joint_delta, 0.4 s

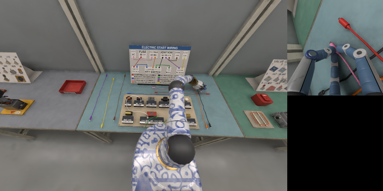R joints 4 88 -50 52 -4 34 -93, 624 -448 16, 4 -79 -61, -2 61 -79, 6, tips 0 -8 147, 12 5 146, -11 5 147. Torso joints 577. Base. Head 0 55. Camera 11 152 771, 57 0 -82, 0 -100 0

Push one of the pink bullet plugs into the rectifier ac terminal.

R504504501494500502500509t500500500i500511502m500510501 B500500500
